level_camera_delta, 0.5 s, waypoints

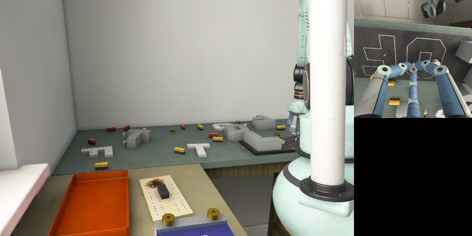R 506 329 1005, 0 100 0, -97 0 25, 12, tips 0 -14 146, 13 7 146, -12 7 146. Base. Camera 381, 0 25 97, 100 0 0

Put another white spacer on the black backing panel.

R500520500500498499488t500509496i487494493m511494494 B500500500
